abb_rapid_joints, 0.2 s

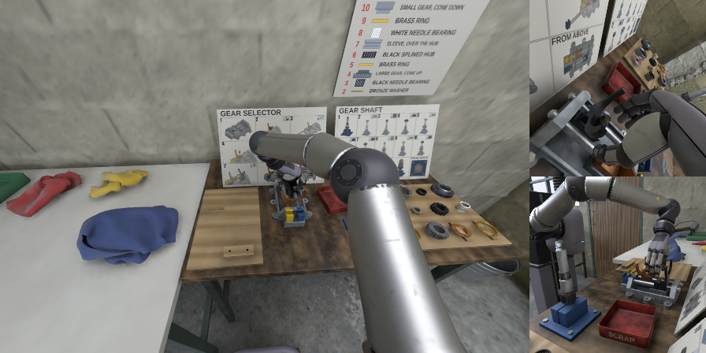R joints 122 5 37 64 -66 -93 131, 574 -128 81, 0 0 -100, -6 -100 0, 47, tips 12 11 104, 17 75 106, 4 68 105, -11 68 102. Torso joints 658. Base. Camera 136 -7 518, 74 -6 -67, -7 -100 0
MoveAbsJ [122.0,5.2,37.4,64.2,-65.6,-93.1,130.6], vmax, fine, tool0;
g_MoveTo 47.3;
Set_thumb [12.4,11.4,104.1];
Set_index [16.6,75.0,105.9];
Set_middle [3.6,67.5,104.8];
Set_ring [-10.8,68.0,101.8];
Set_torso [657.7];
Set_base [0.0,0.0,0.0];

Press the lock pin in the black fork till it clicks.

MoveAbsJ [130.0,8.0,39.4,70.2,-63.6,-97.3,130.5], vmax, fine, tool0;
g_MoveTo 47.6;
Set_thumb [12.5,10.7,104.1];
Set_index [17.7,71.9,104.9];
Set_middle [3.6,67.8,104.8];
Set_ring [-10.7,68.4,101.8];
Set_torso [658.6];
Set_base [-0.1,-0.1,0.0];
